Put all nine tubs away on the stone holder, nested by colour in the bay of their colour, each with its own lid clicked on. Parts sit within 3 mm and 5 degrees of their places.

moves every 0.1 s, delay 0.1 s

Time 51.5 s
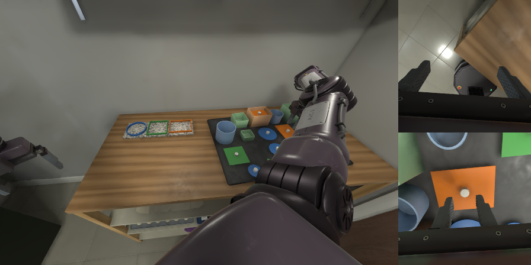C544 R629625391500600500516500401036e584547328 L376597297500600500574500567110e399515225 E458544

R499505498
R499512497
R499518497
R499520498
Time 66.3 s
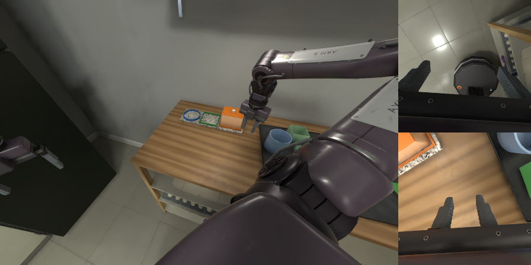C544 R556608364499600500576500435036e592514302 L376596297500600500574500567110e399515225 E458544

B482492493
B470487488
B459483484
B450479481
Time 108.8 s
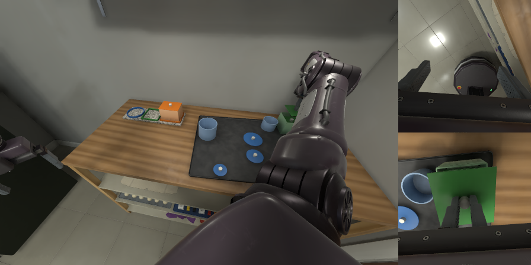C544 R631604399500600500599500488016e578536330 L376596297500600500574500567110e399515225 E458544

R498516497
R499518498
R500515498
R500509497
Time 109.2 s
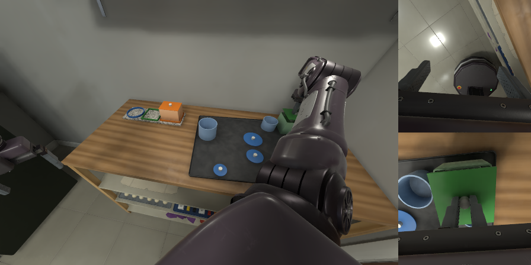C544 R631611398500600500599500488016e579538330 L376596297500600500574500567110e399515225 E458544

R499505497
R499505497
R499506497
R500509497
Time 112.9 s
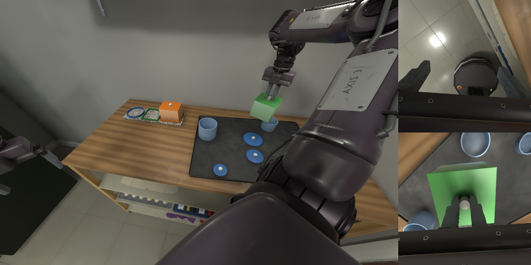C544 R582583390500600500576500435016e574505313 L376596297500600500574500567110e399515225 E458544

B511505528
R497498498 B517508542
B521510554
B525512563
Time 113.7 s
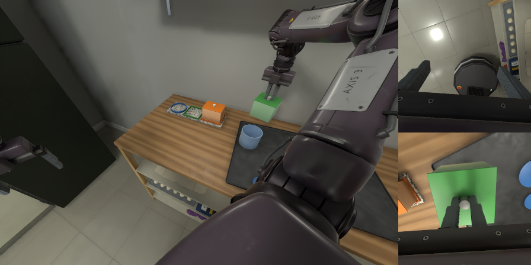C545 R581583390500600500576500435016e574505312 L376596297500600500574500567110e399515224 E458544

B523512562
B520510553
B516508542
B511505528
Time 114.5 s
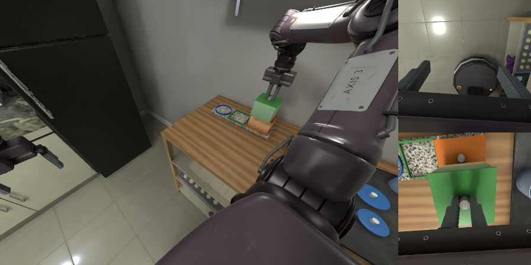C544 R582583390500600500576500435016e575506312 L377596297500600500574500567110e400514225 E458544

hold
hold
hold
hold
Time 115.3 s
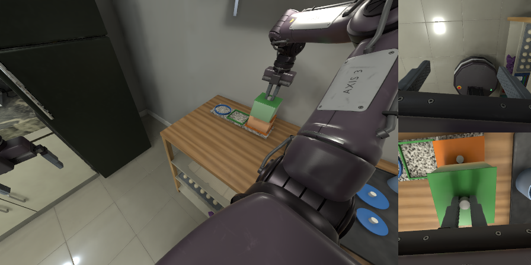C544 R582583390500600500576500435016e574506313 L376596297500600500574500567110e399515225 E458544

R497489503
R493482511
R485485526
R478494539
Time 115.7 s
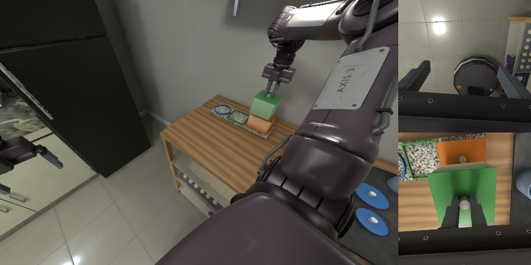C544 R579578394500600500576500435016e566506319 L376596297500600500574500567110e399515225 E458544

R475504546
R475511547
R478521541501501500500
R482530533
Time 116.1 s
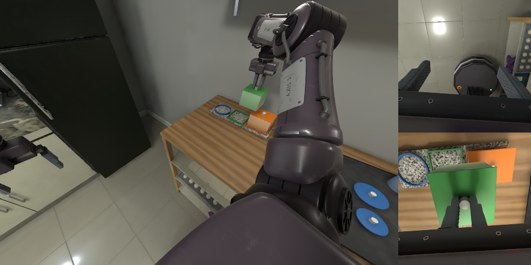C545 R569582414500600499576499435016e549521335 L376596297500600500574500567110e400514224 E458544

R490537519e495532515
R496539508e504517506
R498531502e505510503
R499519499e502511504
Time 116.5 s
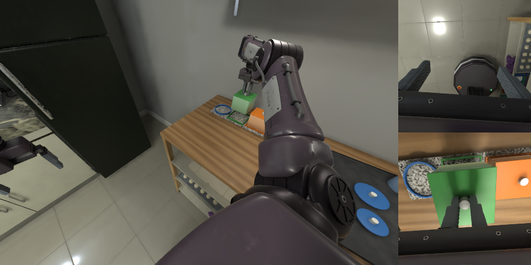C545 R564599423500600499576500434016e548529339 L377596297500600500574500567110e399514224 E458544

R499508498e499508503
hold
R500498497
hold
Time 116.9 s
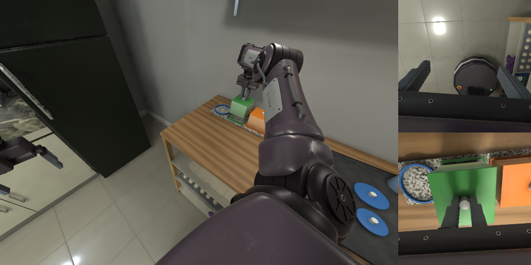C545 R564603423500600500575500434016e549530339 L376596297500600500574500567110e399514224 E458544

hold
R500503497
R499509497
R499515497
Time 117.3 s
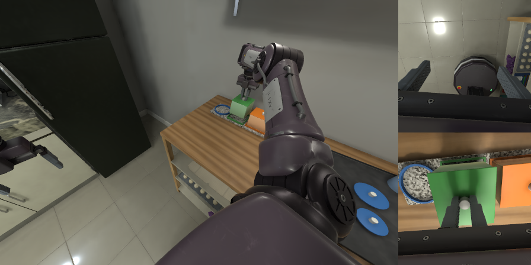C544 R564605423500600500575500434016e549531339 L376596297500600500574500567110e399514224 E458544

R500517498
R501513497
R500506497
R499501497
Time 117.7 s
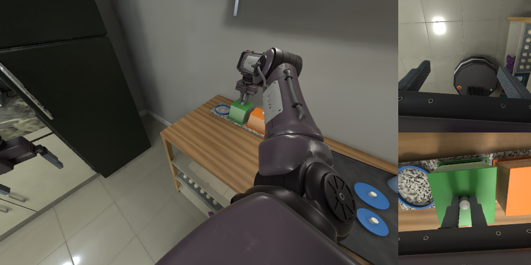C545 R564611423500600500575500434016e550533340 L376596297500600500574500567110e399514224 E458544

hold
hold
hold
hold
R500499497
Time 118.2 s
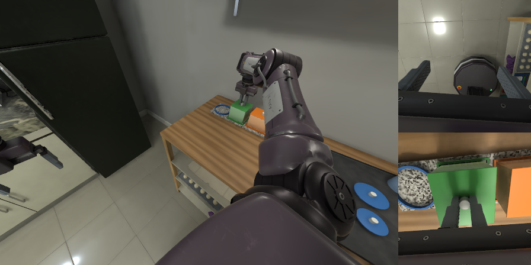C545 R564612423500600500575500434016e550534340 L376596297500600500574500567110e399514224 E458544

hold
R500499497
R500499497
R500500497500500500510
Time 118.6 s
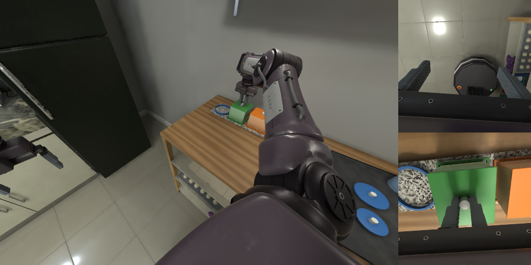C545 R564613423500600500575500434016e551534340 L376596297500600500574500567110e399514224 E458544

hold
hold
hold
hold
hold
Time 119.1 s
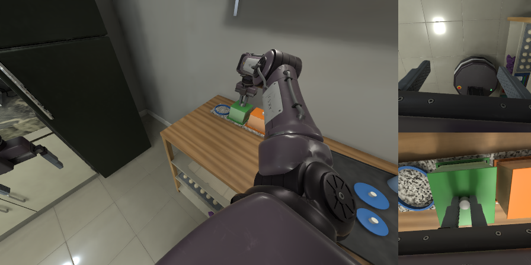C544 R564613423500600500575500434018e550534340 L376596297500600500574500567110e399514224 E458544

hold
hold
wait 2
R500487497
R499476494500500500510
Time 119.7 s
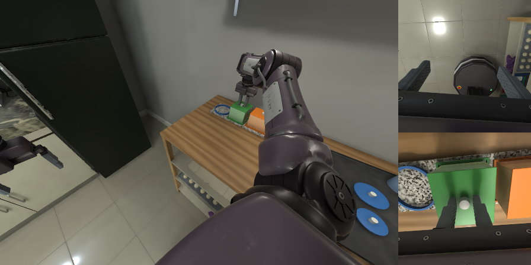C544 R564613423500600500575500434026e550534340 L376596297500600500574500567110e399514225 E458544

R494472479
R490476462
R487483451
R486492445
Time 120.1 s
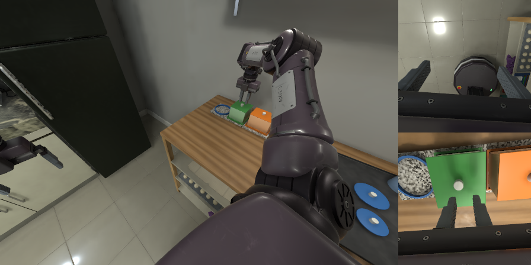C545 R562604415500600500575500434026e555521334 L376596297500600500574500567110e400514224 E458544

R486500443
R485505441
R485508445
R486509451
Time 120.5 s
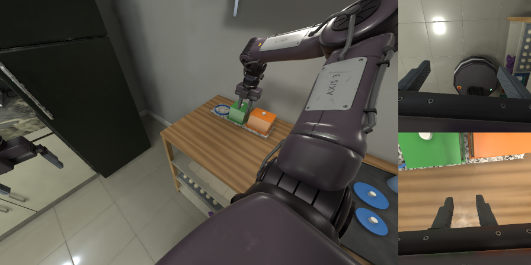C544 R555603389500600501576500434036e577511316 L376596297500600500574500567110e399515225 E458544

R490511463
R494510476
R497507487
hold
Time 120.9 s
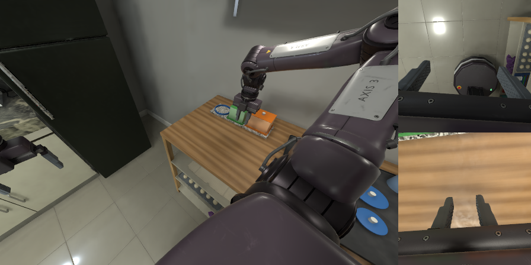C544 R551607377500600500575500434036e583512312 L376596297500600500574500567110e399515226 E458544

hold
hold
hold
hold
hold
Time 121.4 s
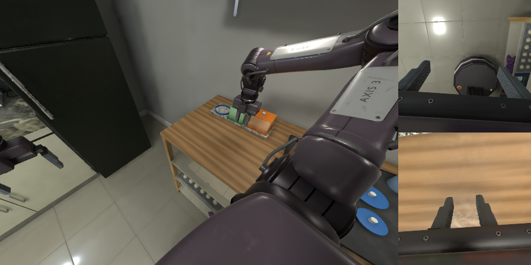C544 R551608376500600500575500434036e583512311 L376596297500600500574500567110e399515225 E458544

R500499499
hold
R500499499
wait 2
B498500499
B491501494
B478502485
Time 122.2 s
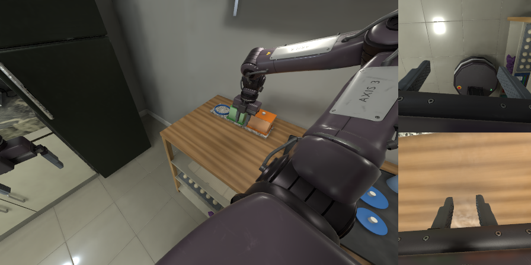C545 R551609376500600499575500434036e584512311 L377597297500600500574500567110e400514224 E458544

B464503475
B452504467
B445506462
B441507459
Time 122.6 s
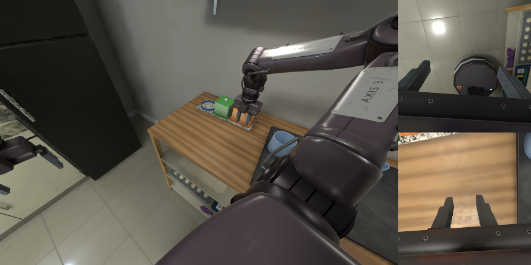C545 R552608375500600500575500434036e584512310 L377596296500600500574500567110e399514224 E458544

B440506459
B443506461
B450505465
B460504471
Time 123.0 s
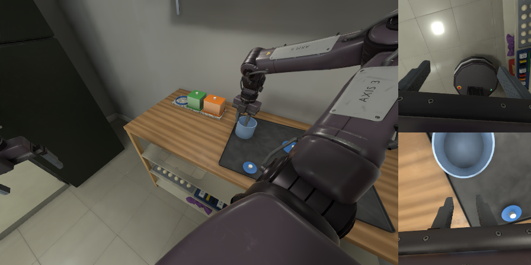C544 R551608376500600500575500434036e582512312 L376596297500600500574500567110e399515226 E458544

B472503480
B485502489
hold
hold
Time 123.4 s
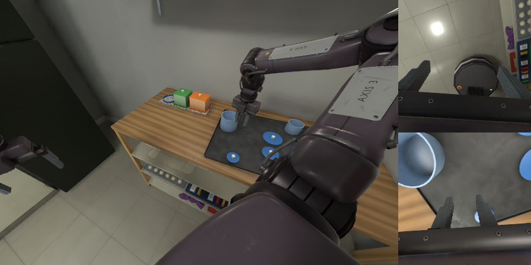C544 R550608377500600500575500434036e581513314 L375596298500600500574500567110e398515227 E458544

hold
hold
hold
hold
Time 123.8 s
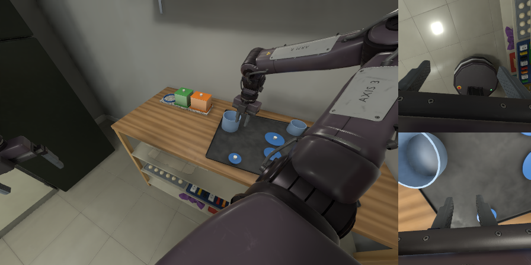C544 R551608376500600500575500434036e584512311 L377596297500600500574500567110e400514225 E458544

hold
hold
hold
hold
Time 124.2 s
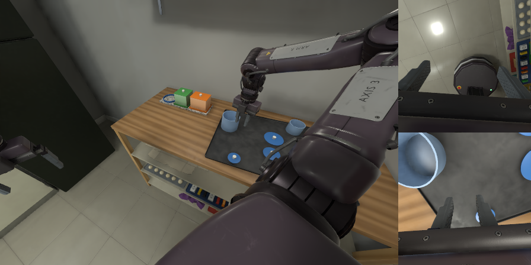C544 R551608376500600500575500434036e583512312 L376596297500600500574500567110e400515225 E458544

R499493491
R496489482
R492499469
R488513459
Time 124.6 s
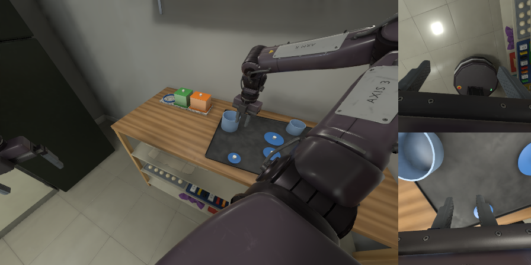C544 R549607369500600500575500434036e586511307 L376596297500600500574500567110e399515225 E458544

R486523455
R487527456
R489528461
R491526467
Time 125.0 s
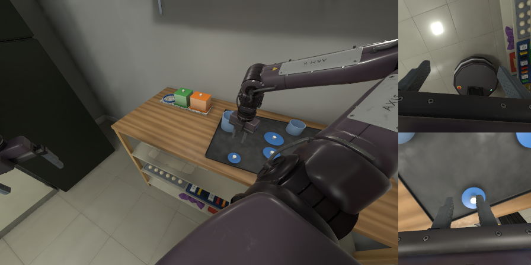C544 R544618351500600500575500434036e592515304 L376596297500600500574500567110e399515226 E458544

R493520477
R496514486
R499507493
hold
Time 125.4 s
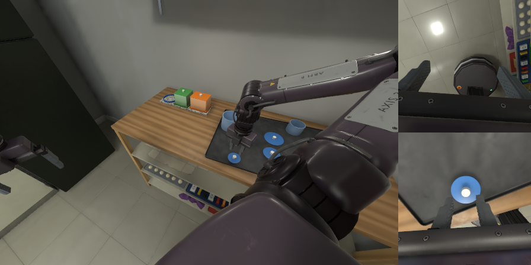C544 R542625344500600500575500434036e592517305 L376596297500600500574500567110e399515226 E458544

hold
hold
R500505499
R501512498
R501518498
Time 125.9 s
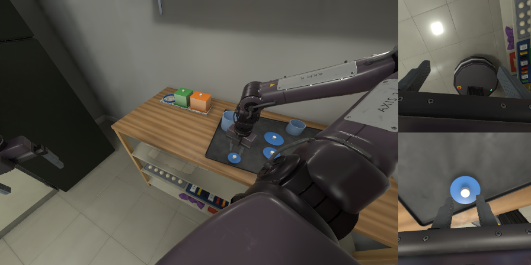C544 R542627344500600500575500434036e592518306 L376596297500600500574500567110e399515226 E458544

R501520499
R500516499
R500510498
R500504498501500500500
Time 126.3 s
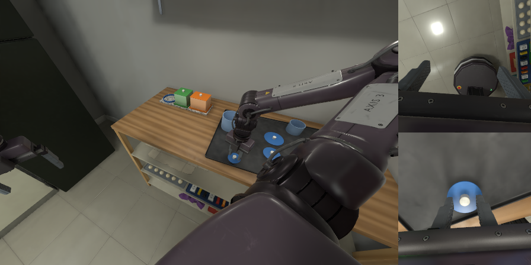C544 R542634344500600500575500434036e592521309 L376596297500600500574500567110e399515225 E458544

hold
hold
R500499499500500500464
hold
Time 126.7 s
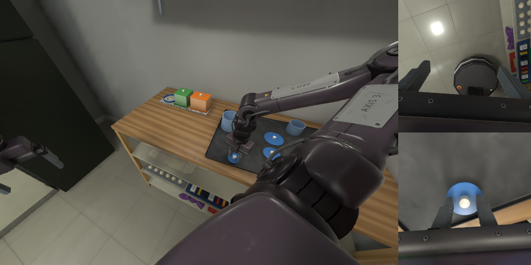C544 R542636344500600500575500434036e592522310 L376596297500600500574500567110e399515225 E458544

hold
hold
hold
hold
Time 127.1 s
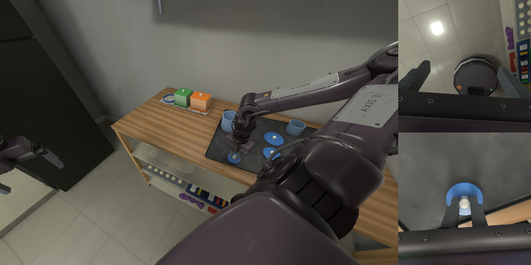C544 R542636344500600500575500434016e592522310 L376596297500600500574500567110e399515225 E458544

hold
hold
R502488499
R506476499
R522473501
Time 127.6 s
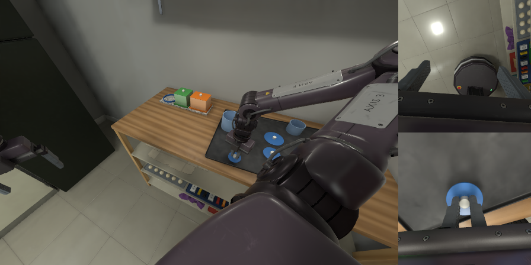C544 R543631344500600500575500434015e592519306 L376596297500600500574500567110e399515225 E458544

R539476502
R552481504
R557486505
R559489506
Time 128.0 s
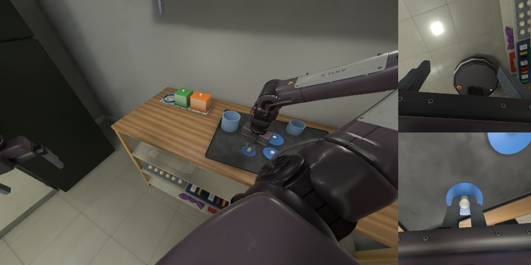C544 R564623347500600500575500434015e593509292 L376596297500600500574500567110e399515226 E458544

R559490507
R559491506
R560491505
R560492505
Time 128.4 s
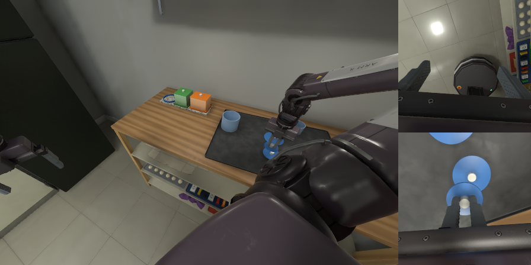C544 R590619350500600500575500434015e592505286 L376596297500600500574500567110e399515226 E458544

R560493505
R559494506
R559494506
R560494506
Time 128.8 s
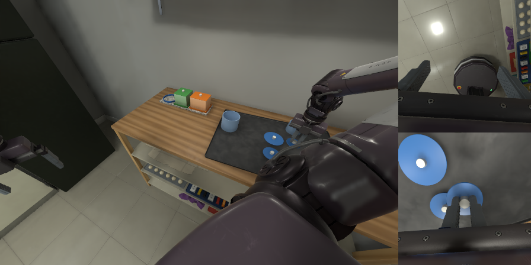C544 R616616353499600500575500434015e592507290 L376596297500600500574500567110e399515226 E458544

R560495505
R559496505
R558497506
R553499505
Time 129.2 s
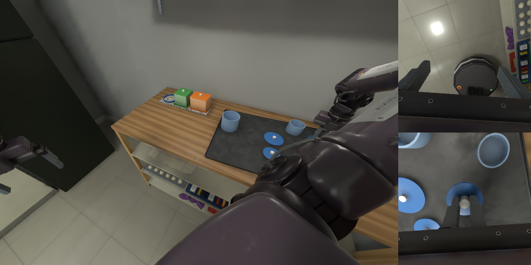C544 R642615356499600500575500434015e594514299 L376596297500600500574500567110e399515226 E458544

R546501504
R533502503
R521503501
R510501500
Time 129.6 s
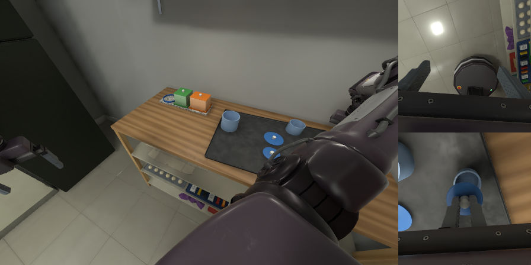C544 R656616358499600500575500434015e595523305 L376596297500600500574500567110e399515225 E458544

hold
hold
hold
R499507498
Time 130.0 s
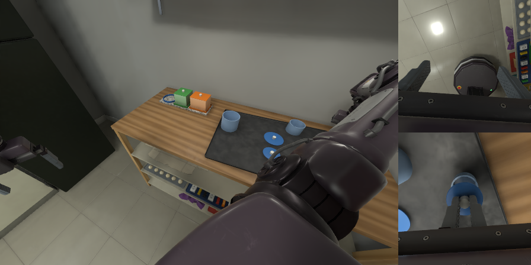C544 R658616358500600500575500434015e596525306 L376596297500600500574500567110e399515225 E458544

R499514498
R499520499
R500521499
R499517499
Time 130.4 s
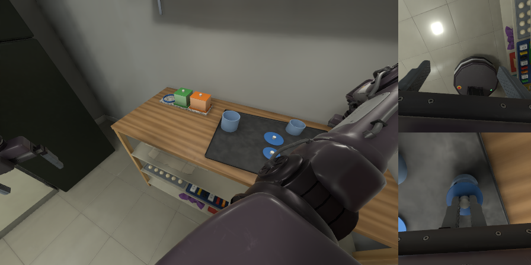C544 R658625358500600500575500434015e598529307 L376596297500600500574500567110e399515225 E458544

R500510498
R500507498
R500506498
R500507499
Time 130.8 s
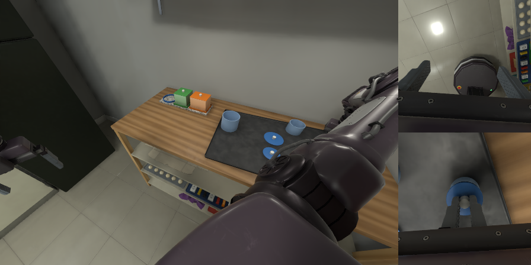C544 R658629358500600500575500434015e598532307 L376596297500600500574500567110e399515225 E458544

R500507499
R499510499
R499513499
R499514499
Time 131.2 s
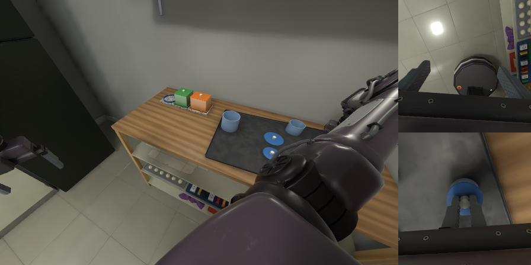C544 R659630359501600501575500434015e600533308 L376597298500600500574500567110e400515226 E458544

hold
hold
R499502499
R498489500
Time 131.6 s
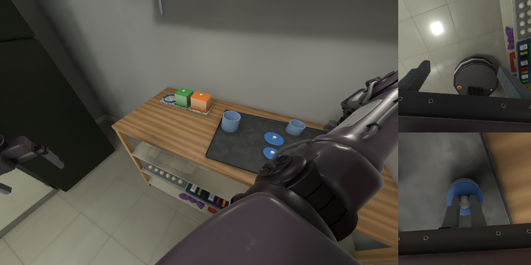C544 R658630358501600501575500434015e599533308 L376596298500600500574500567110e400515226 E458544

R495470507
R491454516
R483453526
R478460536
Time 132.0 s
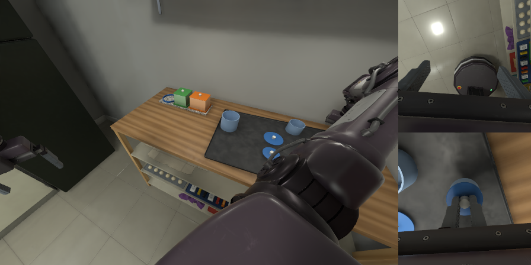C544 R654614366500600500575500434015e593525310 L376596297500600500574500567110e399515226 E458544

R476473544
R475485548
R477497545
R480504537
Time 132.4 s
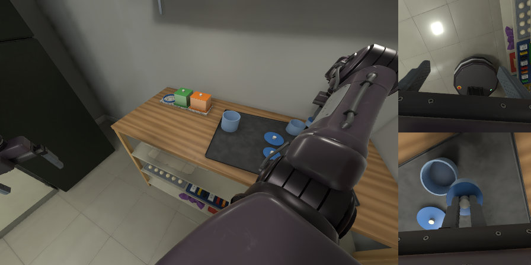C544 R644606383500600500575500434015e587528319 L376596297500600500574500567110e399515225 E458544

R486508524
R491507514
R496504505
hold
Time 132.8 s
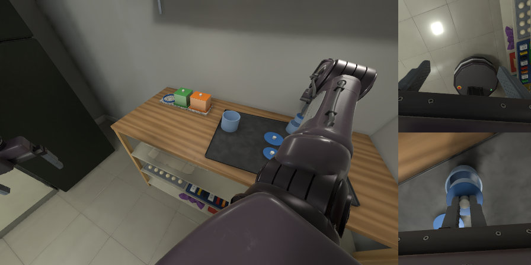C544 R639610394500600500575500434015e583537326 L376596297500600500574500567110e399515225 E458544

hold
hold
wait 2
R498499497
hold
